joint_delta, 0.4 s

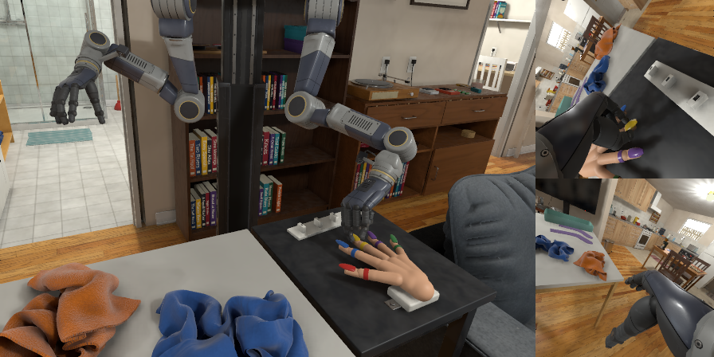R joints 17 -10 76 121 65 -98 -40, 226 -432 232, 36 15 -92, 87 -42 27, 96, tips 15 -12 123, 21 106 124, 4 106 125, -13 107 122, -28 104 102. L joints -20 29 57 66 18 -83 -114, 527 202 41, 25 3 -97, -29 96 -5, 4, tips 15 -33 125, 16 -61 126, 7 -44 73, -10 -40 65, -22 -39 59. Torso joints 662. Base. Camera 1216 -168 510, -89 19 -41, 18 98 6

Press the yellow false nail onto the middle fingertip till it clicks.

R500500501500500500500500 L500501499503500496502496t501495498i501504499m500500496r500499496l501499497 B500500500
